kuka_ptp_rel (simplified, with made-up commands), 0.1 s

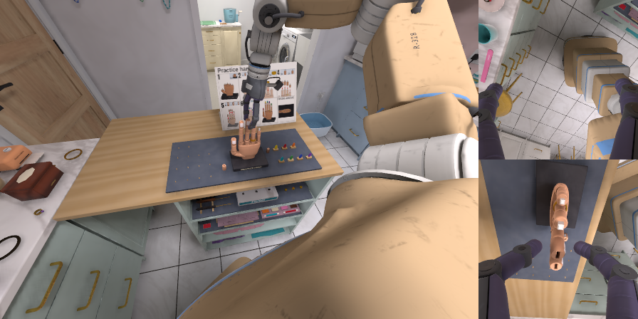R joints 134 47 -129 92 -76 31 -23, 415 -378 214, 5 13 -99, -90 44 1, 36, tips 0 -27 146, 0 26 147. L joints 159 36 -124 113 -84 52 -117, 305 298 336, 0 0 -100, 0 -100 0, 126, tips 0 75 146, 0 -74 147. Torso joints 518. Base. Head -40 48. Camera 80 -52 536, 51 -43 -74, -65 -76 0

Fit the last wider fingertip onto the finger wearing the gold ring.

R: PTP_REL {A1 1.08, A2 -1.17, A3 -0.33, A4 -1.74, A5 -1.24, A6 1.83, A7 -3.26}
R: GRIP(35.9)
